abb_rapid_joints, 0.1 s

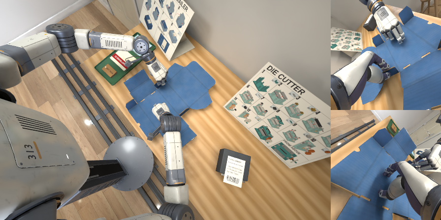R joints 28 30 -61 98 57 -52 -42, 429 -20 18, 15 1 -99, 3 100 2, 49, tips 15 14 124, 23 75 125, 6 80 126, -10 40 66, -21 39 60. L joints 52 37 -73 78 96 -56 -68, 536 126 62, 5 -1 -100, 4 100 -1, 0, tips 15 -38 124, 24 -51 125, 7 -52 125, -10 -40 60, -21 -39 54. Torso joints 801. Base. Camera 345 -238 798, 15 28 -95, 77 -64 -7
T_ROB_R: MoveAbsJ [28.2,30.4,-60.7,98.5,56.9,-52.2,-42.4], vmax, fine, tool0;
T_ROB_R: g_MoveTo 48.6;
T_ROB_R: Set_thumb [15.3,14.3,124.0];
T_ROB_R: Set_index [23.5,75.5,125.0];
T_ROB_R: Set_middle [6.1,80.2,125.5];
T_ROB_R: Set_ring [-9.8,40.0,65.8];
T_ROB_R: Set_little [-21.3,39.1,59.6];
T_ROB_L: MoveAbsJ [52.1,37.2,-72.6,78.2,96.2,-55.9,-67.5], vmax, fine, tool0;
T_ROB_L: g_MoveTo 0.0;
T_ROB_L: Set_thumb [15.0,-38.5,124.1];
T_ROB_L: Set_index [24.0,-51.3,125.4];
T_ROB_L: Set_middle [7.0,-51.8,124.5];
T_ROB_L: Set_ring [-9.6,-39.6,59.7];
T_ROB_L: Set_little [-21.0,-39.4,54.1];
Set_torso [801.1];
Set_base [0.0,0.0,0.0];

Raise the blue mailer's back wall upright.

T_ROB_R: MoveAbsJ [27.7,29.9,-61.4,96.3,56.1,-51.6,-43.1], vmax, fine, tool0;
T_ROB_R: g_MoveTo 52.8;
T_ROB_R: Set_thumb [19.1,16.0,124.3];
T_ROB_R: Set_index [24.5,87.5,126.0];
T_ROB_R: Set_middle [6.0,80.2,124.8];
T_ROB_R: Set_ring [-9.9,40.1,66.0];
T_ROB_R: Set_little [-20.8,39.3,59.1];
T_ROB_L: MoveAbsJ [50.4,42.9,-75.0,88.9,89.6,-46.1,-65.0], vmax, fine, tool0;
T_ROB_L: g_MoveTo 0.6;
T_ROB_L: Set_thumb [17.2,-54.9,118.1];
T_ROB_L: Set_index [21.5,-42.5,121.7];
T_ROB_L: Set_middle [6.1,-45.4,121.4];
T_ROB_L: Set_ring [-9.7,-39.7,58.3];
T_ROB_L: Set_little [-21.0,-40.4,52.1];
Set_torso [798.9];
Set_base [0.1,0.0,0.0];
